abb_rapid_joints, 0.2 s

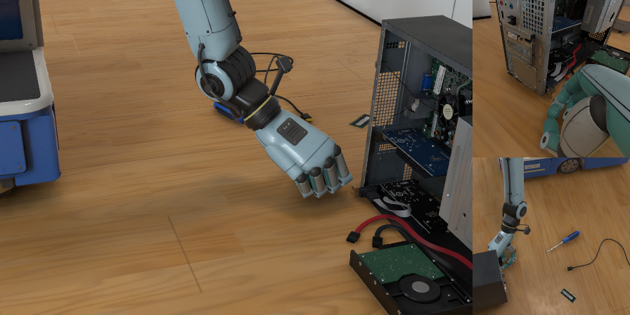R joints -80 99 41 21 41 -31 21, 421 705 5, -14 44 -89, 92 39 4, 0, tips 21 45 128, 22 63 130, 8 53 81, -11 48 72, -25 48 66. Camera 1283 236 573, -83 29 -47, 32 95 3
MoveAbsJ [-79.8,99.0,40.7,20.7,40.8,-30.5,21.2], vmax, fine, tool0;
g_MoveTo 0.0;
Set_thumb [20.5,45.0,128.0];
Set_index [22.2,63.3,130.2];
Set_middle [7.7,52.6,81.0];
Set_ring [-11.3,48.5,72.5];
Set_little [-25.2,47.8,65.5];

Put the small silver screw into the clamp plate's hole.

MoveAbsJ [-80.1,97.3,40.3,24.1,40.3,-30.8,13.4], vmax, fine, tool0;
Set_thumb [20.8,48.1,126.7];
Set_index [22.7,60.5,128.8];
Set_middle [7.6,52.6,80.8];
Set_ring [-11.5,48.7,72.3];
Set_little [-24.3,47.5,66.1];
